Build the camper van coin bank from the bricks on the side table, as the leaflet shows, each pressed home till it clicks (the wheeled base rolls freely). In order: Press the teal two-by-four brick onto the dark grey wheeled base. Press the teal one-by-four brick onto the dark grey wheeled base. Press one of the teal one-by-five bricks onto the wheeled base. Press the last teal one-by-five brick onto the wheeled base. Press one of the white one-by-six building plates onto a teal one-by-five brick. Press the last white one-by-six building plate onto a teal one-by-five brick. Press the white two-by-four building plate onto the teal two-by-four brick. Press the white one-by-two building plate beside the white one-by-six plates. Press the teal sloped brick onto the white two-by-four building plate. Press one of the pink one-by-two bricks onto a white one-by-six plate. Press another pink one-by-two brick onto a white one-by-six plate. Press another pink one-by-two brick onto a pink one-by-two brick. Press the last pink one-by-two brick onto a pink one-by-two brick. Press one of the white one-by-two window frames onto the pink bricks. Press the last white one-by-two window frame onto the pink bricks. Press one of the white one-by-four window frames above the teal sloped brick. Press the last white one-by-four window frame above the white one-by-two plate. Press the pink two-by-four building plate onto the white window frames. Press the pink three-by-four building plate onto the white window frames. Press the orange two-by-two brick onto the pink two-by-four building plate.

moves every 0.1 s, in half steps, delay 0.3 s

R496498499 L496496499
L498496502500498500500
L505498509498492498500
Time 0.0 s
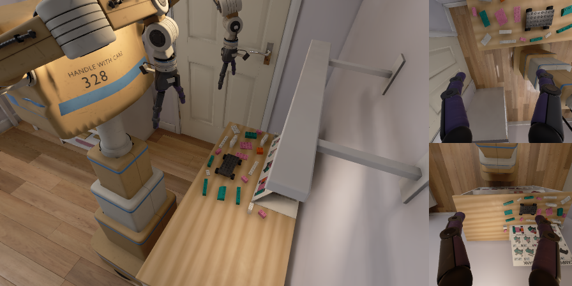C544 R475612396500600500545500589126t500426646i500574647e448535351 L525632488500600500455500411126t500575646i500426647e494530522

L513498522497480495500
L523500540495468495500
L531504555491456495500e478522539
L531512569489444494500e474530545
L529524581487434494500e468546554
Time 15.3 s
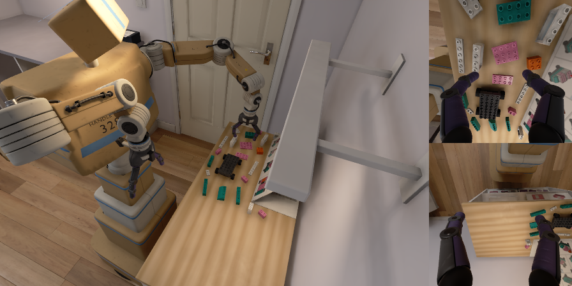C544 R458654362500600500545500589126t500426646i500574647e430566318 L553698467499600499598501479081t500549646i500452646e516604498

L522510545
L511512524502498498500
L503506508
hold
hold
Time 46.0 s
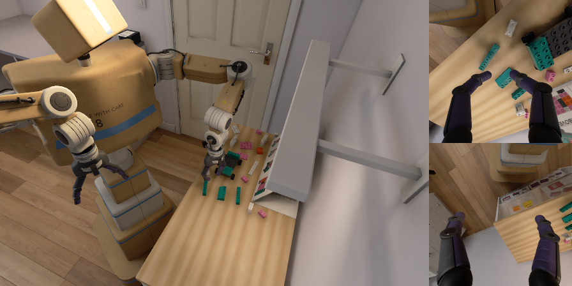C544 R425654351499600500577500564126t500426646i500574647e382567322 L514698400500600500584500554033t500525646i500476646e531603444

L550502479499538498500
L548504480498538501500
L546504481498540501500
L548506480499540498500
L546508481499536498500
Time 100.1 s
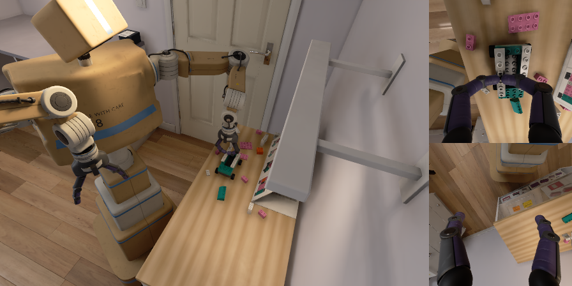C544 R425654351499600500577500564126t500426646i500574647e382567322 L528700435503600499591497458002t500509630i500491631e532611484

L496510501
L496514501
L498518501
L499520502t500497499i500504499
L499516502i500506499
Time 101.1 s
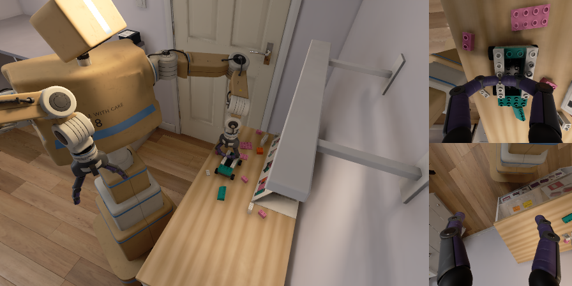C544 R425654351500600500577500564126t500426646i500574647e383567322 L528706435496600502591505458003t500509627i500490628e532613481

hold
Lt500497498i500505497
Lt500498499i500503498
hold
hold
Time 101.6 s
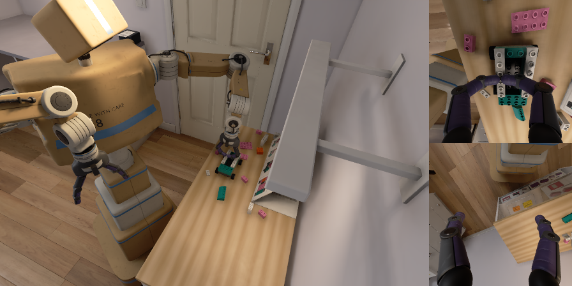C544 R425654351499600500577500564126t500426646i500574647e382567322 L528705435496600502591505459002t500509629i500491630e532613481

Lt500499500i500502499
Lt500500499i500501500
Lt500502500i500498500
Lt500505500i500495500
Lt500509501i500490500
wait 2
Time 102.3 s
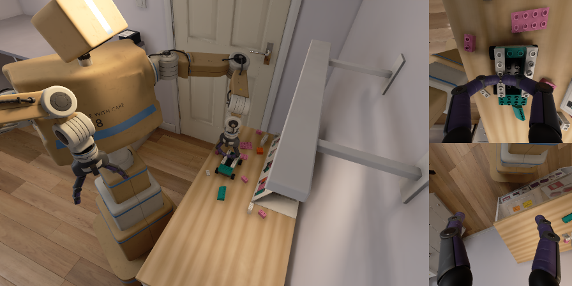C544 R425654351499600500577500564126t500426646i500574647e382567322 L528705435496600502591505459003t500510629i500491631e532613481

Li500498500
hold
hold
L496492499
L496482499
L500468506500498500500
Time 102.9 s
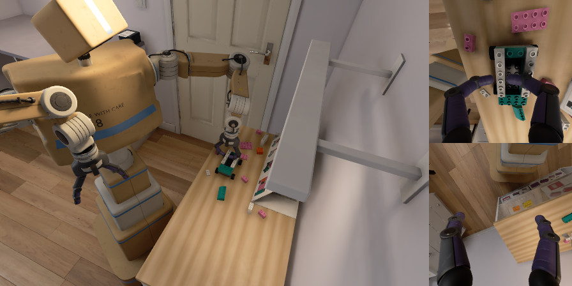C544 R425654351499600500577500564126t500426646i500574647e382567322 L528705435496600502591505459021t500519630i500482631e532613481

L504458520500496500500
L507464540500492500500e491476540
L512484563499486498500e481484559
L518498584499478498500e473496574
L521504596501472498500
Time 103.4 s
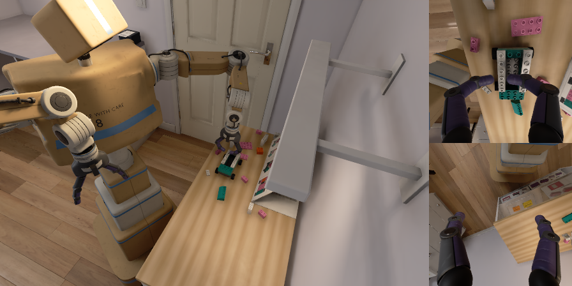C544 R425654351499600500577500564126t500426646i500574647e382567322 L529699438496600502592504460021t500519630i500482631e532611484

L522506600501468498500
L521506602501464498500
L523506604501460498500
L523506604499460496500
L523506604499462496500
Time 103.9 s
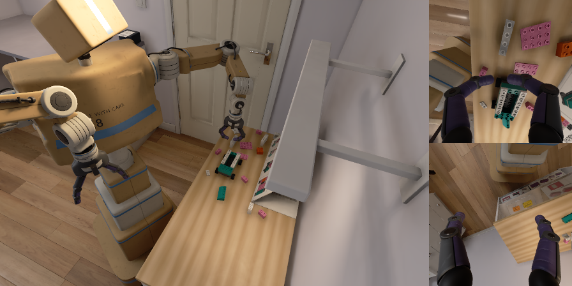C544 R425654351499600500577500564126t500426646i500574647e382567322 L534699461497600501598503483021t500519630i500482631e523609504

L523506602501464496500
L521508596501468498500
L518512584501474498500
L512512563501482498500
L507512540501488498500e491508505
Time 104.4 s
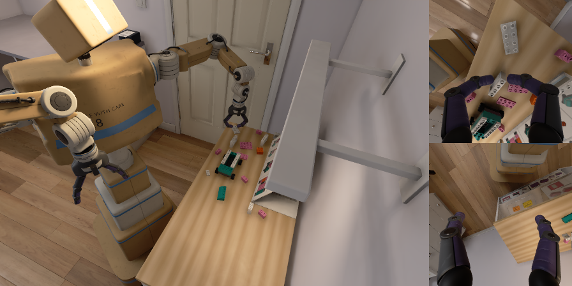C544 R425654351499600500577500564126t500426646i500574647e382567322 L541702488499600500598501518021t500519630i500482631e509609521

L501510518501494498500
L500504506
hold
hold
hold
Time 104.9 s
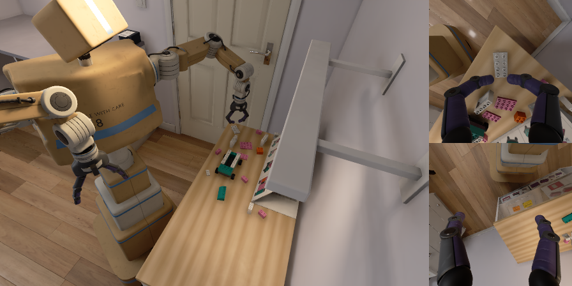C544 R425654351499600500577500564126t500426646i500574647e382567322 L544706500500600500595500530021t500519630i500482631e504609524

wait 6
L498504499
L498514499500498500500
L498530499
L498542501
L498540501
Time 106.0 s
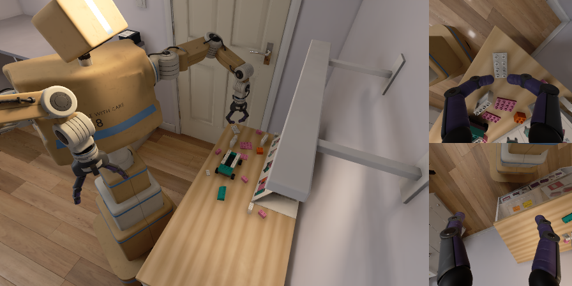C544 R425654351499600500577500564126t500426646i500574647e382567322 L544706500500600500595500530021t500519630i500482631e504609524

L496532501
L496520501
L498512499
hold
L498500501
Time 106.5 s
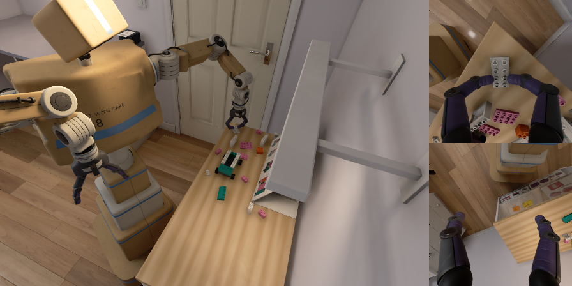C544 R425654351499600500577500564126t500426646i500574647e382567322 L544717500500600500595500531021t500519630i500482631e508610521

Lt500501501i500499501
hold
Lt500495501i500504501
hold
Lt500501501i500504501
Lt500500499i500503499
Lt500498498i500505497
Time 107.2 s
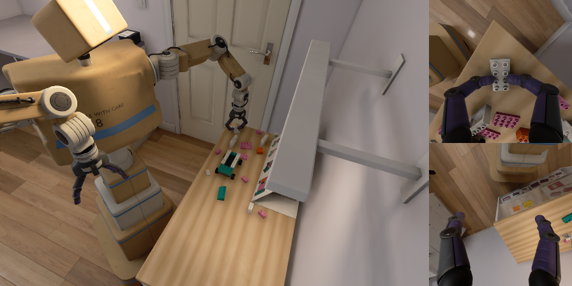C544 R425654351499600500577500564126t500426646i500574647e382567322 L544718500500600500595500531019t500518629i500482630e509611520

hold
Lt500496499
hold
L496498501
L496494501
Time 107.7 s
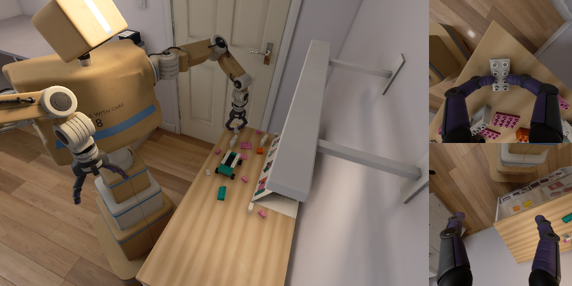C544 R425654351499600500577500564126t500426646i500574647e382567322 L544718500500600500595500531019t500518629i500483630e509611520

L496488501
L498482501t500498499i500504499
L498478499t500499499i500503499
L496484499
hold
Li500502499
hold
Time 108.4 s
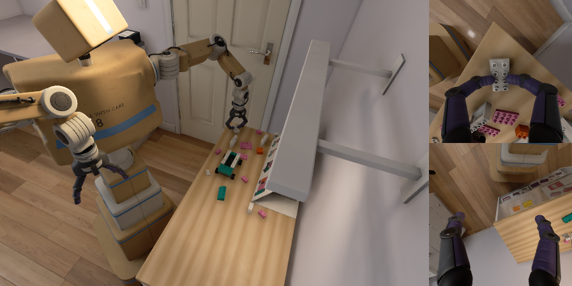C544 R425654351499600500577500564126t500426646i500574647e382567322 L544716500500600500595500531017t500517630i500483630e508610521

L498494501
L498486501
L498474499
L496452493
L494438485500496500500e482496511
L490438472500492500500e496502507
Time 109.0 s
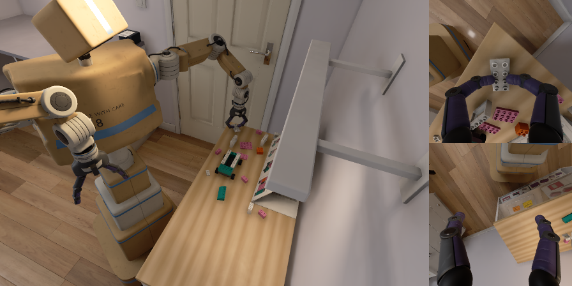C544 R425654351499600500577500564126t500426646i500574647e382567322 L544714500500600500595500531017t500517630i500483630e507610522

L489452453501488502500e510496493
L485468433501484502500t500498499i500503499e526492480
L481482418500480500500i500504499
L477490405500474500500t500497499
L475492397498468501500i500505498
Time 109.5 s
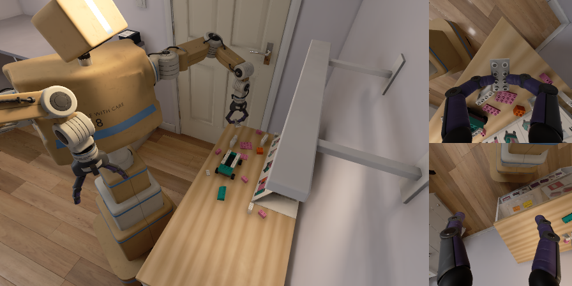C544 R425654351499600500577500564126t500426646i500574647e382567322 L543701494501600500593499536017t500517630i500483630e505609524

L474494395499464502500
L474494395499462502500
L476494393498460501500
L474492393500460500500
L474492395500462500500e550500407
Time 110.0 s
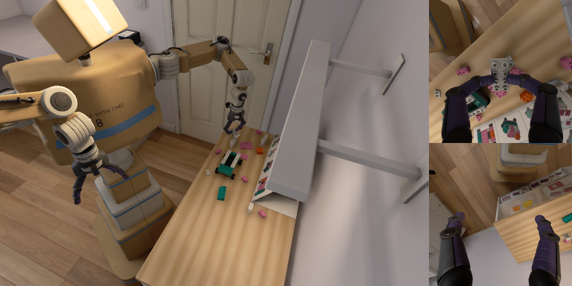C544 R425654351499600500577501564126t500426646i500574647e382567322 L538699470500600500582499558017t500517630i500483630e516609513

L475494397498466501500e543494403
L476494393498470501500e536490394
L475496397500474500500e529486388
L479500410500480500500e516488404
L483502424498484501500
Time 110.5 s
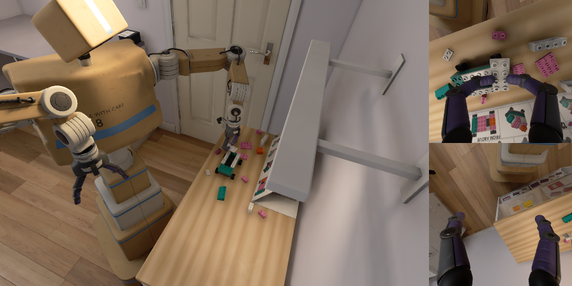C544 R425654351499600500577501564126t500426646i500574647e382567322 L532698441500600500558500582017t500517630i500484630e530609490

L486506450498490501500i500504498
L490510472499494498500t500498499i500503499
hold
L497500497
L498496501498500501500
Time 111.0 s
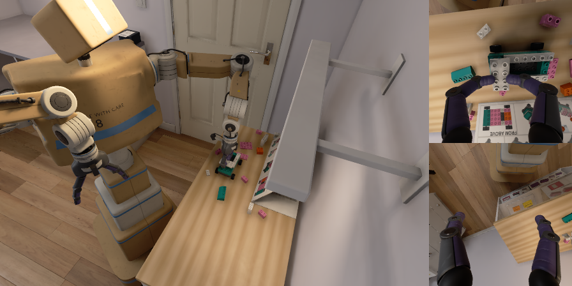C544 R425654351499600500577500564126t500426646i500574647e382567322 L527699419500600501543500590017t500517630i500484630e534607467

hold
hold
hold
hold
hold
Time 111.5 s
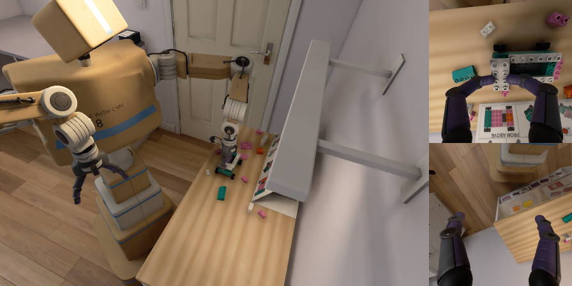C544 R425654351499600500577500564126t500426646i500574647e382567322 L527700418500600500542500591017t500517630i500483631e534608465

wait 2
L496510501
L497520503
L497518503498500501500i500504498
L498510501
L498512501
L496516499
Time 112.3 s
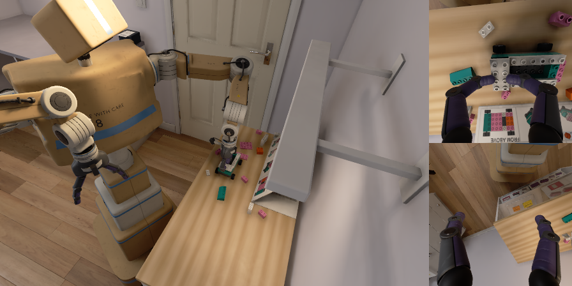C544 R425654351499600500577500564126t500426646i500574647e382567322 L527703418500600500542500591017t500517630i500483631e534609465

L496520501
L499524502t500497500i500505499
L499524504t500496500i500506499
L499516504i500508499
L500504506t500496500
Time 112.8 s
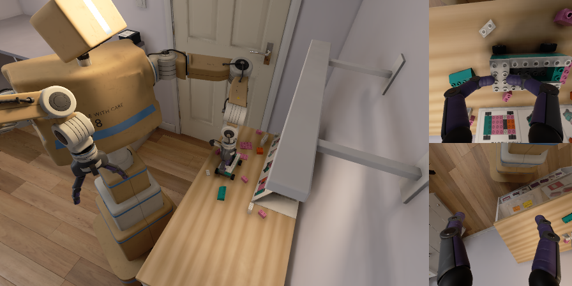C544 R425654351500600500577500564126t500426646i500574647e383567322 L527706418500600499541501591018t500517628i500483628e534611465

L500494506i500509499
L499492504t500495500
hold
hold
L496496499
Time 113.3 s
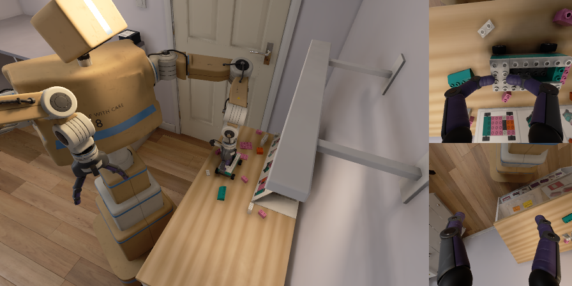C544 R425654351499600500577500564126t500426646i500574647e383567322 L527706418499600499542501591018t500517629i500483630e534611465

hold
hold
Lt500497498i500506497
Lt500498499i500504498
Lt500499500i500501500
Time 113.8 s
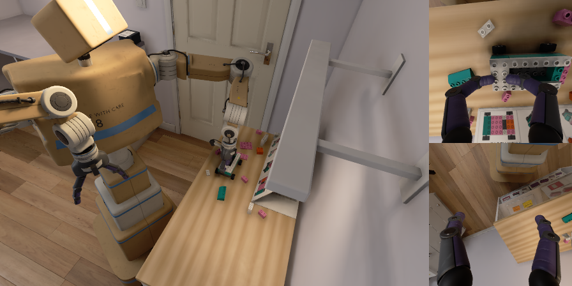C544 R425654351499600500577500564126t500426646i500574647e382567322 L527705418500600499542501591017t500517630i500483630e534611465

Lt500501500i500499500
Lt500503500i500497500
Lt500506500i500494500
Li500495500
hold
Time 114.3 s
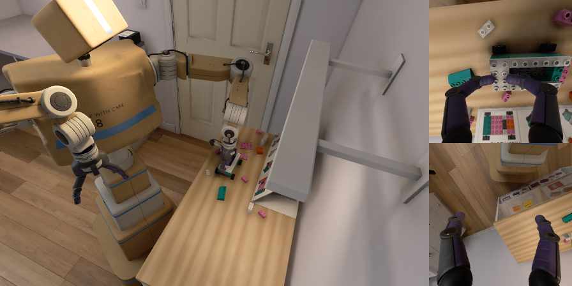C544 R425654351499600500577500564126t500426646i500574647e382567322 L527705418500600499542501591018t500517630i500483631e534611465

hold
L498496501
L498488501
L496478501
L484472502500496500500
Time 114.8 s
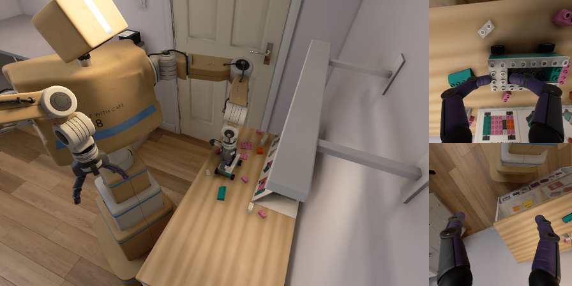C544 R425654351499600500577500564126t500426646i500574647e382567322 L527705418500600499542501591028t500523630i500478630e534611465

L472472504502490499500
L461480503502480499500
L455488504500472500500e501484487
L454494505500466500500e500482479
L454494505500462500500
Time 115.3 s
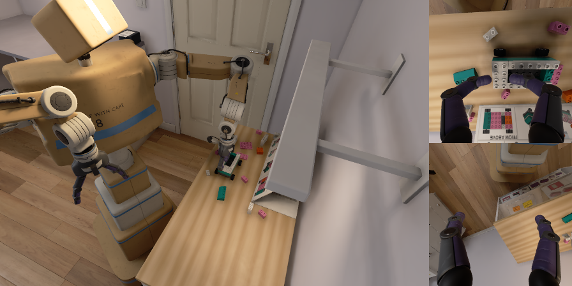C544 R425654351499600500577500564126t500426646i500574647e382567322 L523700419500600500537500593029t500523630i500478630e534609466

L454498505501460502500
L455504504501460502500
L462514505502462499500
L468524505502464499500
L480526504500472500500
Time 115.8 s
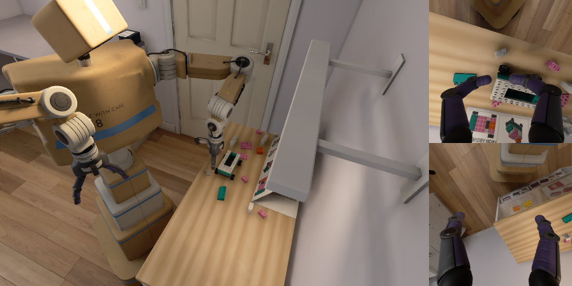C544 R425654351499600500577500564126t500426646i500574647e382567322 L512700420500600499505501600029t500523630i500478630e534607462

L492522502500482500500
L496510501500492500500
hold
hold
hold
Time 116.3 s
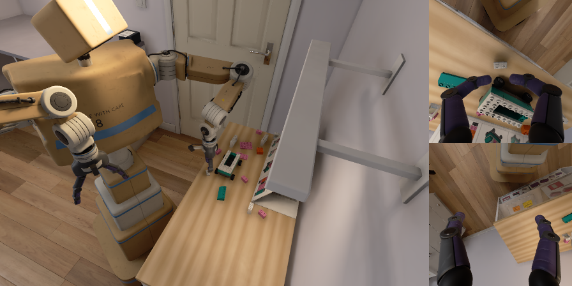C544 R425654351499600500577500564126t500426646i500574647e382567322 L507706420500600501480499598029t500523630i500478630e534612458

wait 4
L498498501
L498500501
L498508501
L498520501500502500500
L498536501498504501500
L496544501
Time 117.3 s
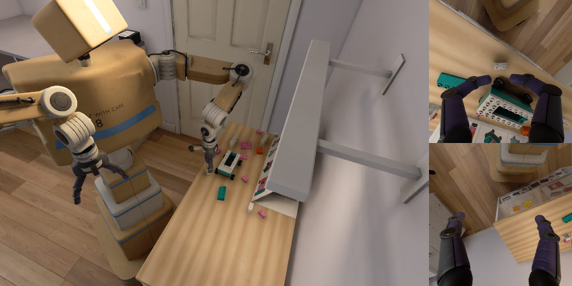C544 R425654351499600500577500564126t500426646i500574647e382567322 L507706420500600500479500598029t500523630i500478630e534612458

L496542501
L498528501
L498516501
L496508501
hold
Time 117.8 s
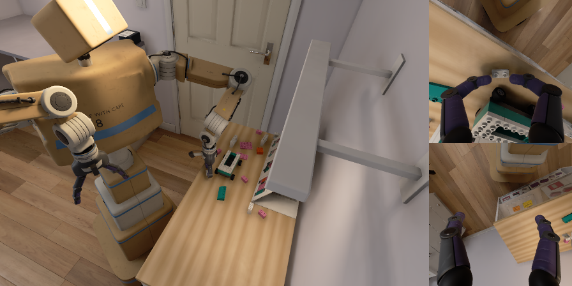C544 R425654351499600500577500564126t500426646i500574647e382567322 L507717420500600500481500598029t500523630i500478630e533618458

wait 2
L498498501t500493500i500505500
hold
Li500505500
L498500499t500499499i500503499
Lt500497498i500506497
hold
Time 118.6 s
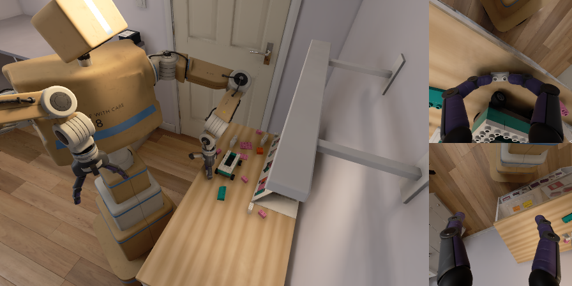C544 R425654351499600500577500564126t500426646i500574647e382567322 L507719421500600500481500598026t500520631i500478631e533620458

Lt500496498
L498498501
L498494501
L498488501
L498482501e500486494
L498480501
L496484499
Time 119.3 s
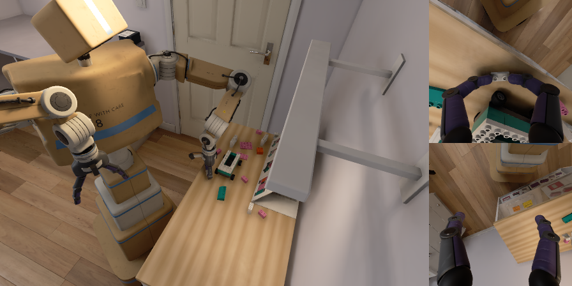C544 R425654351499600500577500564126t500426646i500574647e383567322 L507718420500600500481500598025t500521630i500479631e533620458

hold
hold
hold
L498488501
L498478499
L497480488
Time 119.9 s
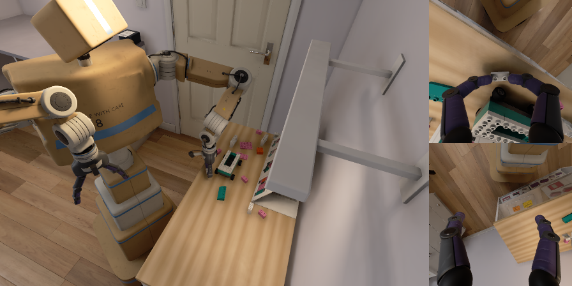C544 R425654351499600500577500564126t500426646i500574647e383567322 L507715420500600500481500598025t500521630i500479631e533618458

L497488474
L498500457
L497508447
L498510455
L498506471500500500500
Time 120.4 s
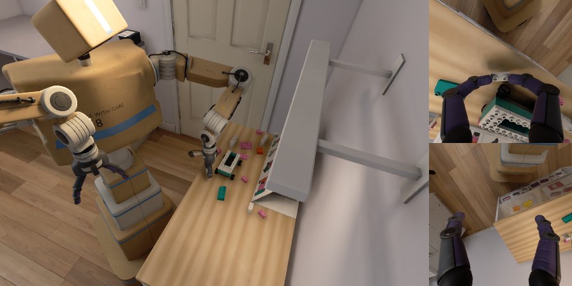C544 R425654351499600500577500564126t500426646i500574647e382567322 L507712417500600500481500598025t500521630i500479631e533616455

L498502486
L497500497
hold
hold
hold
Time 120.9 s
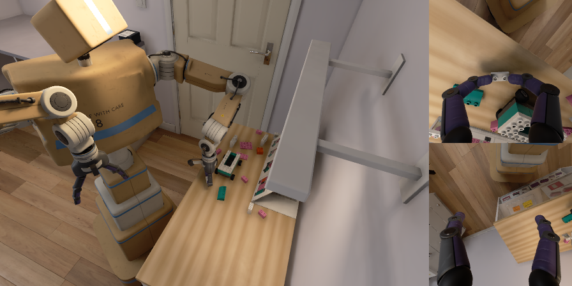C544 R425654351499600500577500564126t500426646i500574647e383567322 L507715408499600500481500598025t500521630i500479631e531618447

hold
L499506502
L499514502
L498516501
L498510501
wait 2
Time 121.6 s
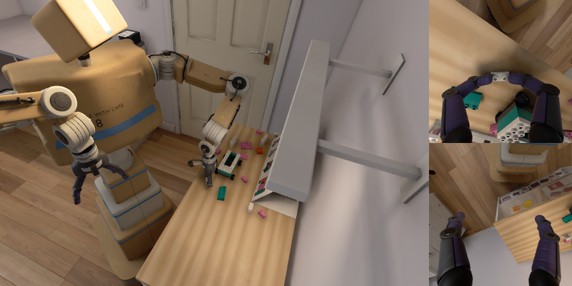C544 R425654351499600500577500564126t500426646i500574647e382567322 L507717408499600500481500598025t500520630i500479631e531619447

L498498501
hold
Lt500497499i500504499
Lt500499500i500501500
Lt500501500i500499500
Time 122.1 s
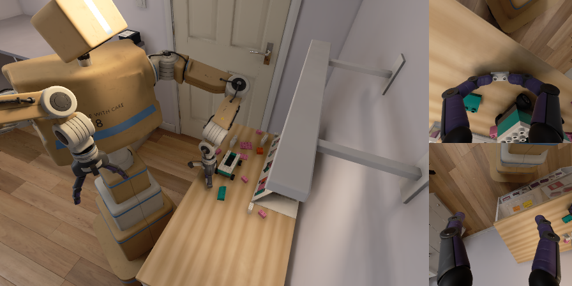C544 R425654351499600500577500564126t500426646i500574647e382567322 L507718408500600500481500598025t500520630i500479631e531620447

Lt500503500i500497500
hold
Lt500503500i500498500
hold
hold
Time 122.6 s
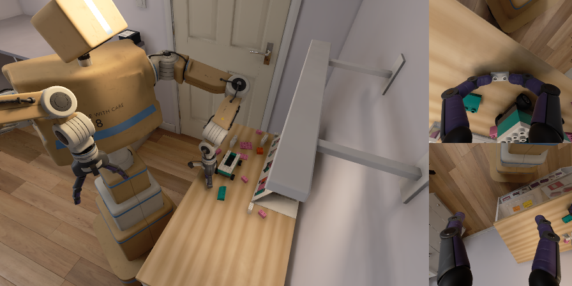C544 R425654351499600500577500564126t500426646i500574647e383567322 L507718408499600500481500598028t500522631i500477631e531620447

L498496501
L498486501
L498476501
L496476501500502500500
L498480501500506500500
L498482501500514500500
L498484501500522500500
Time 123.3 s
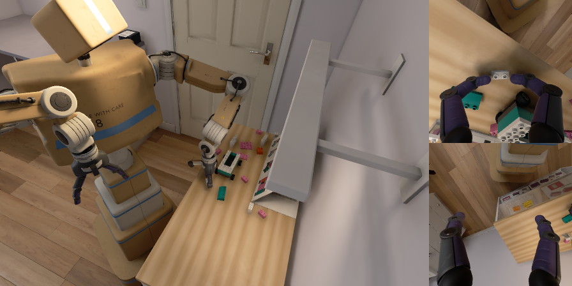C544 R425654351499600500577500564126t500426646i500574647e383567322 L507716408499600500481500598032t500524630i500476631e531619447

L498484501500532500500e500484494
L498484501500536500500e500482492
L496484501502538499500
L496484501500540500500
L498486501500540500500
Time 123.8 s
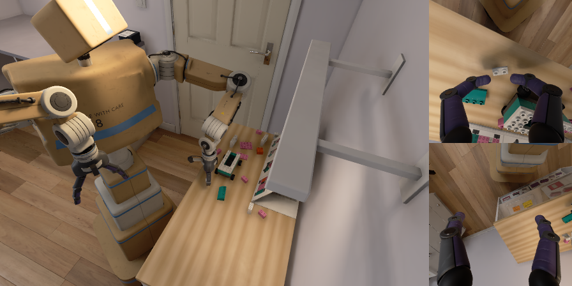C544 R425654351499600500577500564126t500426646i500574647e383567322 L507712408499600500497500600032t500524630i500476631e532616447

L498484501500540500500
L498484501500540500500
L498484501500538500500
L498486501499538498500
L498484501499538498500
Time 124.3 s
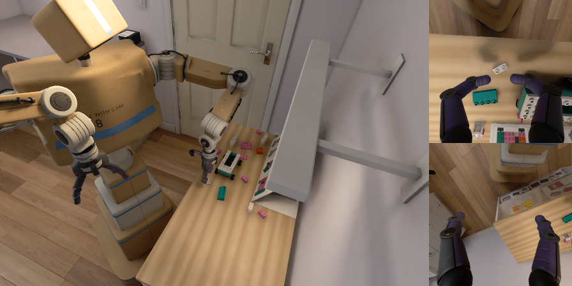C544 R425654351499600500577500564126t500426646i500574647e382567322 L507709408499600500533500595032t500524630i500476631e532612447

L496484501500540500500
L496484501502540499500
L498486501502538499500e497486490
L498484501500538500500e498482494
L498484501500540500500
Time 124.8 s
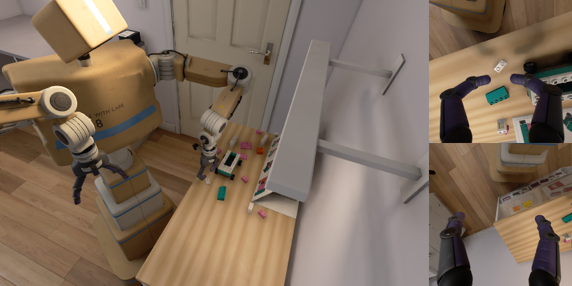C544 R425654351499600500577500564126t500426646i500574647e382567322 L507705408500600500564500577032t500524630i500476631e532610447

L498488501500540500500
L498496501500540500500
L498504501500538500500
L498508501499536498500
L498510501499530498500
